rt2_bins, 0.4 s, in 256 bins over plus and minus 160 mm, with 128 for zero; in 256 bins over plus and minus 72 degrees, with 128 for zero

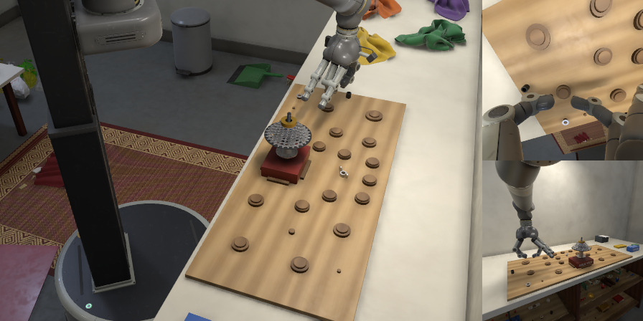R 675 -57 96, -1 0 -100, -87 -49 1, 26, tips 0 -26 158, 30 125 157, 0 24 160, -30 124 157. Base. Camera 22 -1267 924, 21 74 -64, 96 -28 -1

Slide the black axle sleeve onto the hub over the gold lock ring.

0 174 167 102 128 128 176 212 128 128 128 128 128 128 128 128 128 128 128 128 128 128 128
